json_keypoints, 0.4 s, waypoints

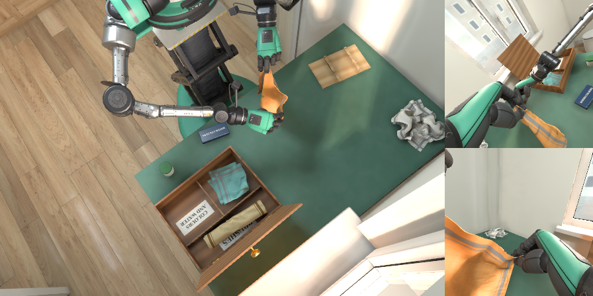R 544 16 991, 10 67 -74, 88 29 38, 0, tips 14 46 124, 25 50 126, 3 44 124, -10 43 56, -22 42 51. L 413 51 1117, 18 -13 -98, -80 57 -22, 0, tips 14 -44 123, 24 -52 124, 6 -54 125, -10 -43 56, -22 -42 51. Base. Camera 951 -352 2203, -34 11 -93, 59 80 -12
{"right": {"points": [532.7, -64.2, 1079.5, 535.6, 13.3, 987.3, 553.1, 19.1, 995.0], "thumb": [14.0, 45.7, 123.8], "index": [25.0, 50.0, 125.6], "middle": [3.3, 43.5, 123.6], "ring": [-10.0, 43.1, 55.8], "little": [-21.7, 41.7, 51.0]}, "left": {"points": [392.3, 66.5, 1234.3, 405.4, 56.5, 1115.0, 421.3, 45.2, 1119.4], "thumb": [14.3, -44.0, 122.8], "index": [23.7, -52.1, 124.5], "middle": [6.0, -53.8, 124.7], "ring": [-10.1, -43.3, 55.8], "little": [-21.9, -41.9, 50.7]}, "base": [0.0, 0.0, 0.000]}

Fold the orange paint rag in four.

{"right": {"points": [535.8, -64.7, 1110.4, 535.2, -3.2, 1006.9, 550.1, 7.4, 1015.0], "thumb": [17.1, 64.6, 115.5], "index": [20.7, 38.3, 121.1], "middle": [5.4, 38.0, 120.5], "ring": [-10.1, 43.4, 55.6], "little": [-21.0, 40.9, 51.7]}, "left": {"points": [366.7, 49.8, 1222.1, 378.3, 35.6, 1103.1, 391.2, 21.1, 1107.7], "thumb": [17.2, -58.7, 116.8], "index": [21.6, -44.4, 121.2], "middle": [5.4, -46.3, 120.9], "ring": [-10.2, -43.6, 55.6], "little": [-21.2, -41.1, 51.3]}, "base": [0.1, 0.0, 0.000]}
